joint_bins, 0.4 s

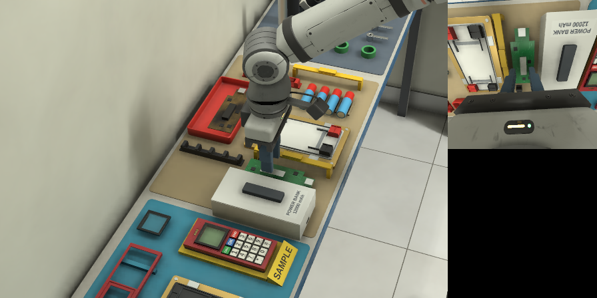R joints -14 35 86 0 59 17, 635 145 46, -1 0 -100, 5 100 0, 27. Torso joints 353. Camera 387 948 896, 28 -66 -70, -95 -32 -7

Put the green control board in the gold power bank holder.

127 129 133 129 121 132 62 128
